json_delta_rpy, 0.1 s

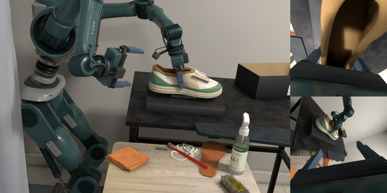R 340 -361 312, 66 72 -20, 31 -1 95, 110. L 530 -75 177, 26 -1 -97, 0 100 -1, 91. Camera 387 -1446 662, 0 92 -38, 100 3 7

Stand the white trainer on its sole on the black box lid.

{"right": {"position": {"x": 0.0, "y": 0.1, "z": 0.0}}, "left": {"position": {"x": 0.4, "y": 0.5, "z": -6.6}, "grip": 0.74}}
